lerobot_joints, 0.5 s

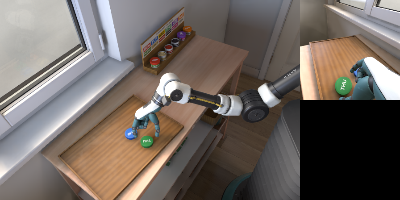R joints 40 -6 78 17 -76 12, 648 -93 47, -1 45 -89, 100 2 0, 46, tips 15 5 124, 15 89 125, 6 44 74, -10 40 66, -21 39 60. Torso joints 336. Base. Camera 554 458 848, 8 -67 -74, -100 -3 -8
{"j1.pos": 40.1, "j2.pos": -5.7, "j3.pos": 77.7, "j4.pos": 16.7, "j5.pos": -76.1, "j6.pos": 11.5, "grip.pos": 48, "thumb_x.pos": 15.1, "thumb_y.pos": 5.0, "thumb_z.pos": 124.3, "index_x.pos": 14.8, "index_y.pos": 88.7, "index_z.pos": 125.2, "middle_x.pos": 6.2, "middle_y.pos": 43.6, "middle_z.pos": 74.0, "ring_x.pos": -10.3, "ring_y.pos": 40.0, "ring_z.pos": 66.3, "little_x.pos": -21.2, "little_y.pos": 38.8, "little_z.pos": 59.8, "t1.pos": 336.1, "forward.pos": 0.0, "left.pos": 0.0, "turn_left.pos": 0.0}

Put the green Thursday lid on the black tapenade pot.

{"j1.pos": 40.6, "j2.pos": -6.0, "j3.pos": 76.6, "j4.pos": 16.5, "j5.pos": -75.6, "j6.pos": 11.5, "grip.pos": 48, "thumb_x.pos": 15.0, "thumb_y.pos": 4.8, "thumb_z.pos": 124.3, "index_x.pos": 14.6, "index_y.pos": 88.7, "index_z.pos": 125.1, "middle_x.pos": 6.2, "middle_y.pos": 43.6, "middle_z.pos": 74.1, "ring_x.pos": -10.3, "ring_y.pos": 39.9, "ring_z.pos": 66.2, "little_x.pos": -21.6, "little_y.pos": 38.7, "little_z.pos": 59.9, "t1.pos": 336.1, "forward.pos": -0.4, "left.pos": -0.6, "turn_left.pos": 0.0}
